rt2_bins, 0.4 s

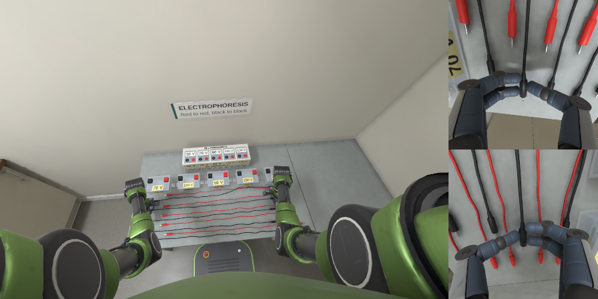R 376 -321 847, 5 1 -100, 100 -1 5, 7, tips 0 -13 128, 12 11 130, -12 11 130. L 374 386 847, 5 -1 -100, -100 0 -5, 7, tips 0 13 128, 12 -11 130, -12 -12 130. Base. Camera 105 -6 1838, 54 -5 -84, -9 -100 0

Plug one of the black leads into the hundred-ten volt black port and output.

0 152 153 151 164 98 99 245 128 128 128 128 128 128 128 128 128 147 111 145 93 101 154 248 128 128 128 128 128 128 128 128 128 128 128 128
